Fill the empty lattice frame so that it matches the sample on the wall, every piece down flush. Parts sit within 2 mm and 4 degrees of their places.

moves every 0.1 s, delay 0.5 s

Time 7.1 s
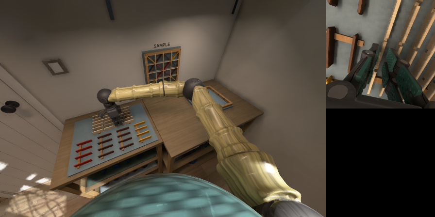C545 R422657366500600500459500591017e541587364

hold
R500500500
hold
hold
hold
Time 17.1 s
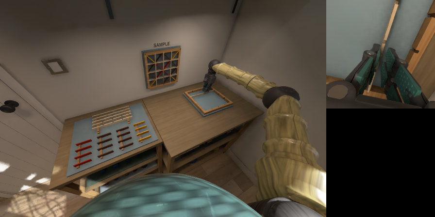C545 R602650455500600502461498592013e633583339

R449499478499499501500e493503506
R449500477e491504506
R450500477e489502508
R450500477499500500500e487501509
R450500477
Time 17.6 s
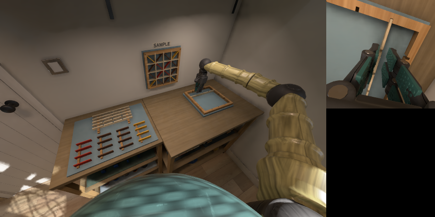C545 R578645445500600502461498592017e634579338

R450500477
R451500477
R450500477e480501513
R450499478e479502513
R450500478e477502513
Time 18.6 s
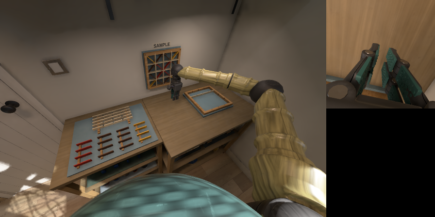C545 R524646420500600501461499592017e619580348

R451500477e466502512
R451500477e463503512
R451500478
R450500477
R450499477
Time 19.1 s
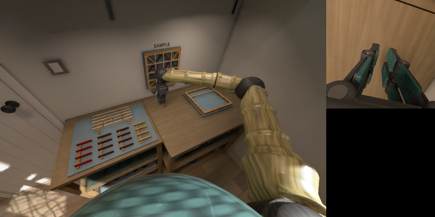C545 R496646408500600500460500592017e604580356

R450499477e458502508
R451500477e457503506
R451501477500499500500e457502505
R451500478e456501503
R451502477e455503501
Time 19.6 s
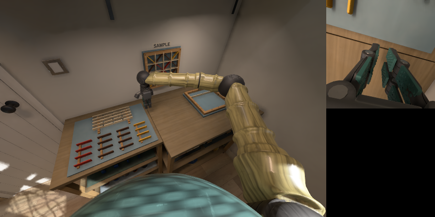C545 R469646396500600500460500592017e584581362

R451503477e455503500
R453508479e456505497
R459513481e461510497
R470515486500500501500
R486518493
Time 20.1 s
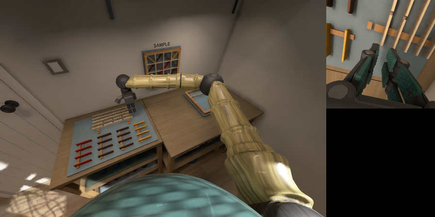C545 R442645384500600500459500591017e560581365

R496511499
hold
hold
hold
hold
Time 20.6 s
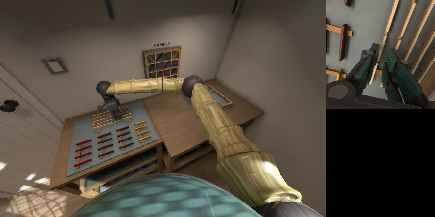C545 R419650374500600499459501591017e538584364

hold
R500500500
R501500500
hold
R501500500
hold
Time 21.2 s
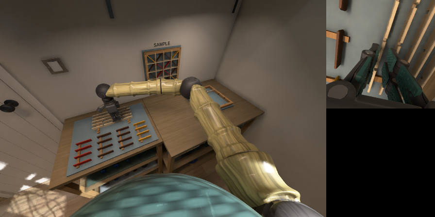C545 R418653373500600500459500591017e537585364

hold
R500505500
R500510499
R499512499
R500510500
R500506500
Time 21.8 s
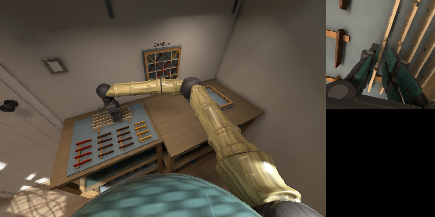C545 R419653373500600500459500591017e538585364

hold
R500501500
R500500500500500500483
R500500500
hold
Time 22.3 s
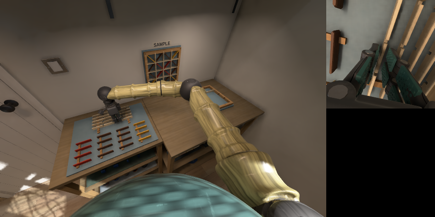C545 R419658373500600500459500591017e537587364

hold
hold
hold
R500496500
R500491500
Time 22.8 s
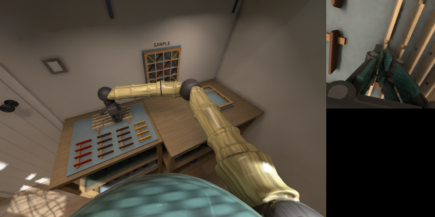C545 R418659373500600500459500591006e537588364

R500482500
R504474501
R516470505
R529471510e530488504
R541478515
R547488517
R549493518
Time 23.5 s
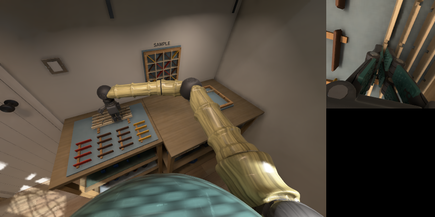C545 R418655373500600500459500591006e538585364

R549496518
R550498518e546501497
R550499518500501499500e545501494
R549501518e545501493
R549501517
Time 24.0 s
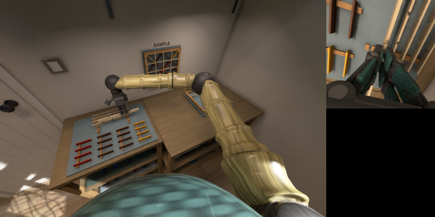C545 R435642379499600500459500591006e555579365

R550498519
R550500517
R550499518e542502487
R549500518
R549501518
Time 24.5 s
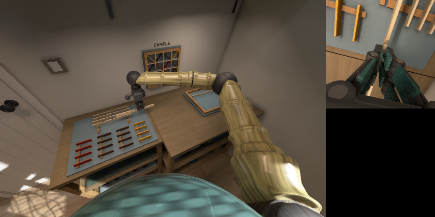C545 R463642389500600500460500592006e580579363

R549499518
R549499518e534499484
R550500518501501500500e532502484
R550500517e531501483
R549499517e529500483
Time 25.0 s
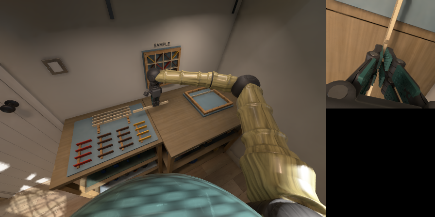C545 R490642398500600500460500592006e602579356

R549500517500500499500e527501483
R549499519e523499485
R549501518e523502484
R550500518e523501483
R550500517e522500483
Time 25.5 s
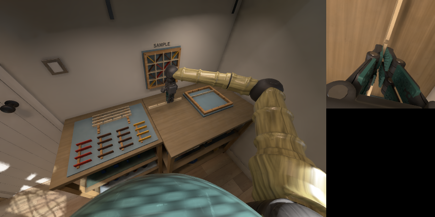C545 R518642408499600501461499592006e621578347

R549498518e518499485
R548499517e516500487
R549500517e515502487
R549499518501501499500e514499487
R549501517
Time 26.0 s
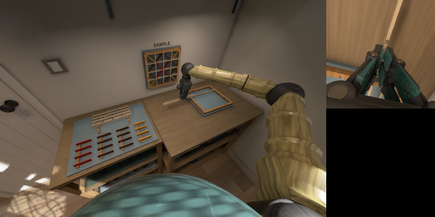C545 R545641418500600500461499592006e635578338

R549499518
R550500518
R549501518
R548503517
R544507516e504507496
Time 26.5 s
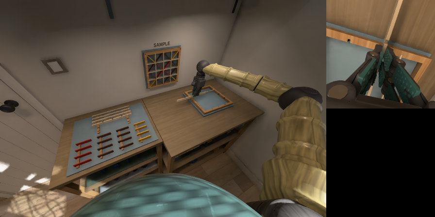C545 R570641426500600500461500592006e643579330

R538511513
R523515508
R508515503
R500509500
hold
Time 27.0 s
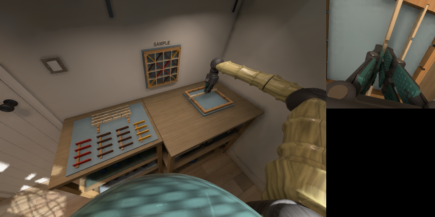C545 R600641437500600501461499592006e647577327

hold
hold
hold
R498498499
R497498499
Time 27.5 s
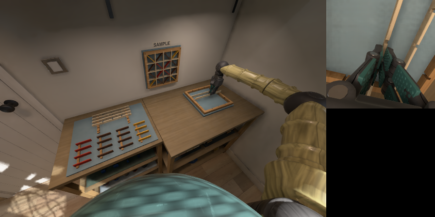C545 R611649441500600501461499592006e647582326

hold
hold
hold
R499502500
R499504500
R499505499
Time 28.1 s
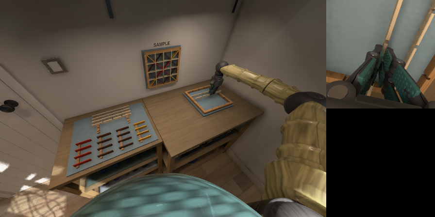C545 R611648441500600501461499592006e648582326

R499504499
R498502499
R498501499
R498501499
R498502499
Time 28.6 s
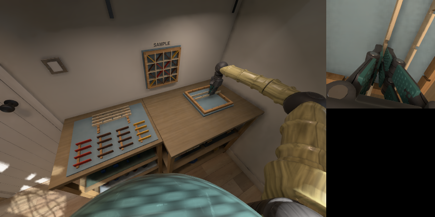C545 R610650441500600501461499592006e647582327

R498502500
R498502500
R498503500
R498503500
hold
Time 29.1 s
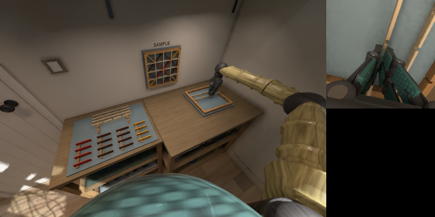C545 R610651441500600501462499592006e647583326

R498501499
hold
hold
R498503500
R499505500500500500500
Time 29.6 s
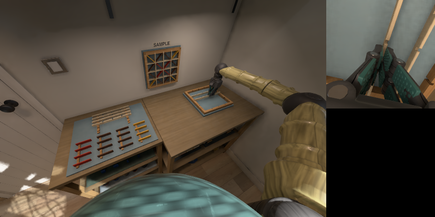C545 R610652441500600501461499592006e647583327

R499506499
R499505499
R498504499
R498504500
R498505500
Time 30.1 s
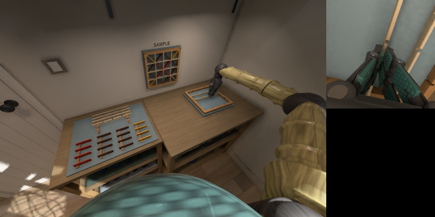C545 R610653441499600501461499592006e647583327

R498505499
hold
hold
R499505499
R499506499
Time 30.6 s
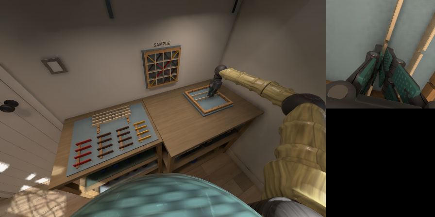C545 R610656441499600501461499592006e647584327

hold
hold
R499504500499500501510
R499504500499500501507
hold
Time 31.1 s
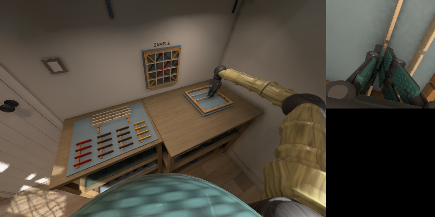C545 R610656441500600502461499592006e647584327

hold
R499496499
R499490499
R499483499
R492478497
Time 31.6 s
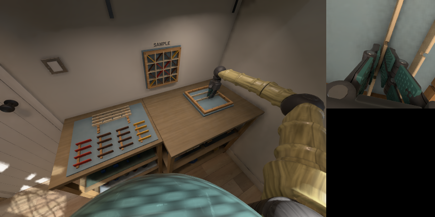C545 R610658441500600501461499592013e647585327

R482477494
R467481490
R455487486500500500504e497498504
R449493484e495501505
R448496484e493500507
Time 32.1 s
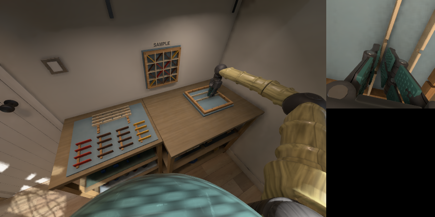C545 R610653440500600501462499592013e647583327

R447498483
R446499483
R447499483
R448499484e486502513
R448499484499499501500
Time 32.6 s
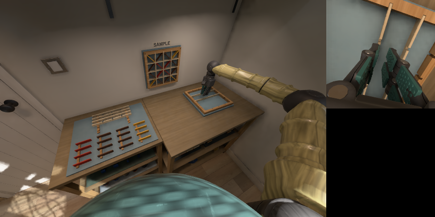C545 R589645434500600501461499592017e646580328

R447500483
R447500483
R448500483e479502516
R448500483e477503516
R448500484e475502517
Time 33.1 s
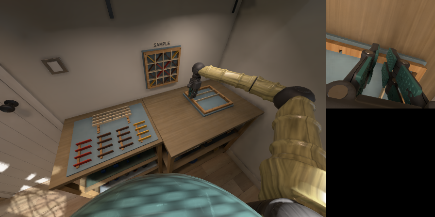C545 R563645426500600501461499592017e640580334

R448500484
R448500483
R448499483
R448499483e467501517
R448500483e464503517
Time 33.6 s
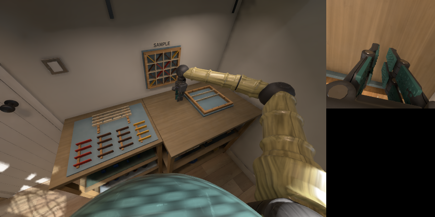C545 R531645416500600500461499592017e628580343

R448500483500499500500e463502516
R448500484e462501515
R448500484e461502514
R448500483
R448500483
